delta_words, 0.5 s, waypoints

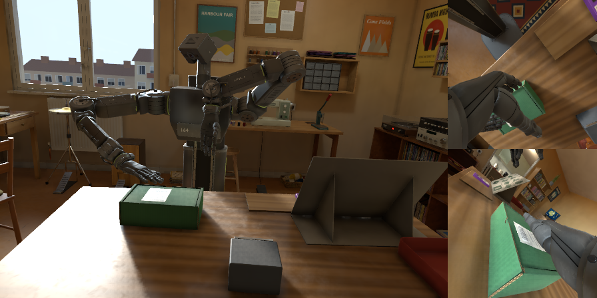R -253 423 1010, 36 91 -21, 80 -41 -45, 23, tips 47 87 63, 22 118 84, 3 128 86, -15 122 82, -34 104 70. L -23 253 1041, 5 56 -83, 9 -83 -55, 81, tips 12 11 103, 17 -89 104, 3 -90 105, -11 -90 102, -24 -88 86. Base. Camera 494, 1 25 97, 100 -6 0

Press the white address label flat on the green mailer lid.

R left 92 up 71 away 24 tipaway 0 open 1i500503497m500502498r500500499l500500500 L right 0t500500500i500500500m500500500r500501500l500500500 B500500500
